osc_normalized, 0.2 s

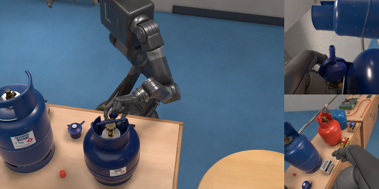R 329 -25 504, 27 75 -60, 87 -46 -18, 96, tips 15 -12 123, 21 106 124, 4 106 125, -13 107 122, -28 104 102. L 434 551 296, 76 46 -47, -65 57 -50, 37, tips 14 -21 124, 24 -73 125, 7 -73 125, -10 -41 62, -22 -40 57. Camera 948 1391 1621, -40 -51 -76, -80 59 3

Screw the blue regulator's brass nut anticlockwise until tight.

[0.000, 0.001, 0.000, 0.000, 0.000, 0.000, -1.00, 0.000, 0.000, 0.000, 0.000, 0.000, 0.000, 0.000, 0.000, 0.000, 0.000, 0.000, 0.000, 0.000, 0.000, 0.000, 0.006, -0.003, 0.000, 0.258, 0.295, 0.001, 0.22, 0.000, 0.000, 0.000, 0.000, 0.000, 0.000, 0.000, 0.000, 0.000, 0.000, 0.000, 0.006, -0.003, -0.001, 0.008]
